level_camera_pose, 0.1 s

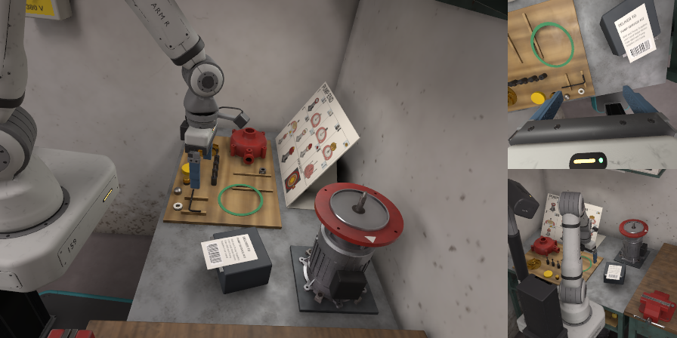R -77 435 595, 0 100 -1, -10 -1 -99, 110. Base. Camera 637, 6 58 81, 99 -11 0
R481609399500600499490499401110 B500500500

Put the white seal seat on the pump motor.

R482614409500600499489499401110
